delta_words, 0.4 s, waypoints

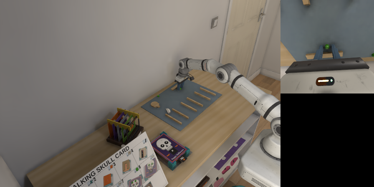R 252 1029 1444, -9 99 10, -73 1 -68, 29. Base. Camera 1049, -3 59 80, 100 5 0

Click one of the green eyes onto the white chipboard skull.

R up 1 tipaway 0 close 29 B501500500
